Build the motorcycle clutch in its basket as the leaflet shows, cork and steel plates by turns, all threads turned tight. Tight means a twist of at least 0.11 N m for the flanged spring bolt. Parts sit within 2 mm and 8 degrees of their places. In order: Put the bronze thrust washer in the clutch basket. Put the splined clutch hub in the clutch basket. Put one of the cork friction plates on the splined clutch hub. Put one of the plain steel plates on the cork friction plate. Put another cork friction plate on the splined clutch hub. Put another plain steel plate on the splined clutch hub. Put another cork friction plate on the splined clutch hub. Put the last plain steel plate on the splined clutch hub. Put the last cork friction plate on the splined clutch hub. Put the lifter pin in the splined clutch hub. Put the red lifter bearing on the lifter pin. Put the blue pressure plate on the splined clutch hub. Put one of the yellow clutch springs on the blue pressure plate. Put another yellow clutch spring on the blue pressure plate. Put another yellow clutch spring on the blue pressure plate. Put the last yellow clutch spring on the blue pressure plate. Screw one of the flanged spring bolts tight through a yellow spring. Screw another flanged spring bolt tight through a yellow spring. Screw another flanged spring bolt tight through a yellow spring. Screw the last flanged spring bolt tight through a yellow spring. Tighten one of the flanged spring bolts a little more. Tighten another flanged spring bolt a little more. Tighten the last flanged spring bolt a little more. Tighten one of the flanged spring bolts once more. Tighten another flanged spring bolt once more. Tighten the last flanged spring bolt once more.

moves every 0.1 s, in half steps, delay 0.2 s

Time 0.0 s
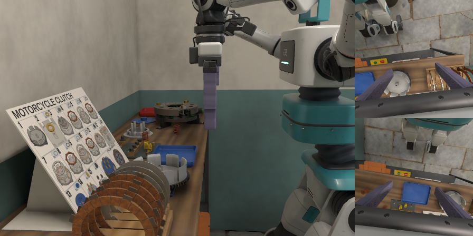C511 R533526536500600500490500401128e555471607 L519538437500600500490500401128e580468391

hold
B502500505
B508500517
B517500533
L499502497 B524501548
R497502497 B529502559
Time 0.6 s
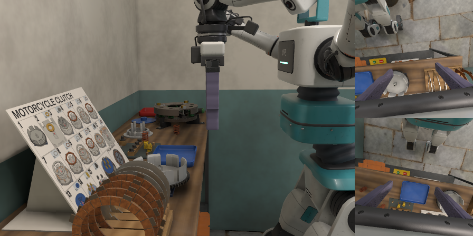C511 R532525535500600500492500400128e552471606 L520538435500600500492500400128e581468391

B531502564
L501500498 B532502565
B530502562
B526501554
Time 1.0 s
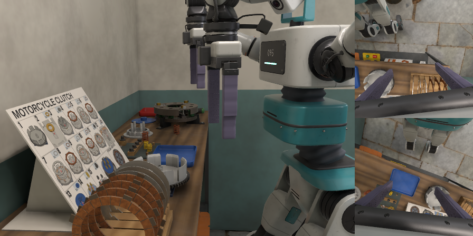C511 R515526516500600500512500401128e525471592 L524538415500600500512500401128e591469385

B520501542
R501498503 B513501527
L499500502
hold
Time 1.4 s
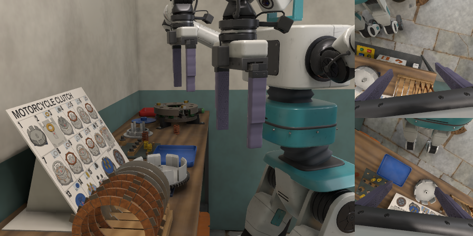C511 R506526500500600500526500403128e501471574 L529538402500600500526500403128e601469382

hold
L499498502
hold
hold
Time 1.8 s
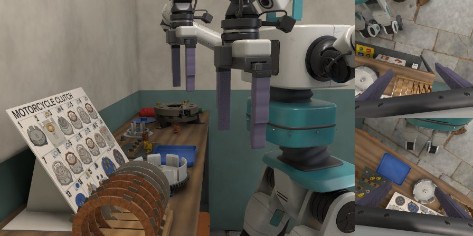C511 R505525499500600500527500404128e499471572 L530538401500600500528500404128e602468381

hold
R488504513
R473510530
R454524554
R437538574500502500500
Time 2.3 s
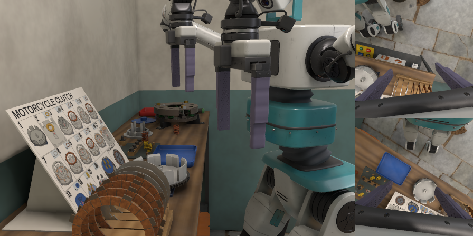C511 R504526500500600500527500404128e499472574 L529538401500600500528500404128e602468381

R427548582
R424554585500502500500e510540575
R426556584e515536569
R426556584502502501500
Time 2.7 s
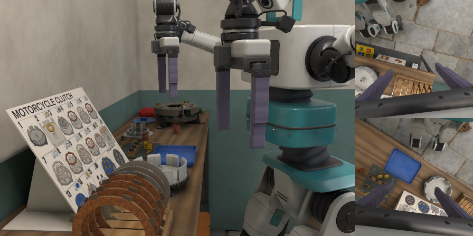C511 R491533515500600499527499404128e499480588 L529538401500600500528500404128e602468381

R424558584502504501500
R426556584
R434550577
R444540563501502503500
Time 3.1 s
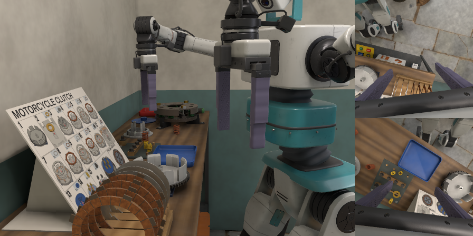C511 R474546533501600500525499403128e502489603 L529538401500600500528500404128e602468381

R460528544
R477516525
R489506511
R497502503
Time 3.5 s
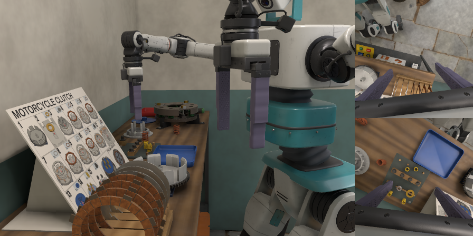C511 R463555547501600500524500403128e505494609 L529538401500600500528500404128e602468381

hold
hold
R485508494500502500460
R466520488500508500460e486496477
